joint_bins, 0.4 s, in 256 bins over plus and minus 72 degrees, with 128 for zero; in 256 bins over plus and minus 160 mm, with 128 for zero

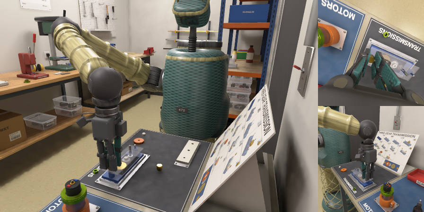R joints 125 27 57 98 119 73 142, 754 -58 71, 1 0 -100, -100 -9 -1, 14. Torso joints 485. Camera 1208 270 429, -88 -35 -32, -37 93 1

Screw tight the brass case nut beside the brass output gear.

128 128 128 128 128 128 130 58 128
